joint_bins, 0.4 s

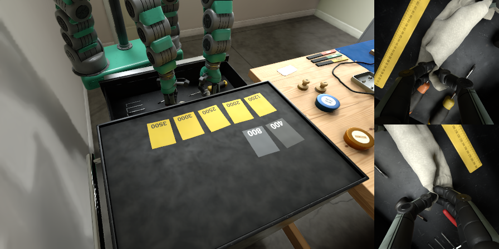R joints -22 8 -8 29 27 11 49, 516 28 866, 14 10 -99, 75 -66 4, 0, tips 0 -8 146, 12 3 148, -12 3 147. L joints -2 7 6 30 -6 12 24, 540 178 864, 10 -14 -99, -92 -38 -4, 0, tips 0 3 145, 12 -8 148, -12 -12 143. Camera 1060 -236 1474, -54 33 -77, 50 87 2

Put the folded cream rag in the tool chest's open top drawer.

126 128 129 129 128 126 127 0 128 128 128 128 128 128 128 128 128 129 128 128 129 128 126 128 0 128 128 128 128 128 128 128 128 128
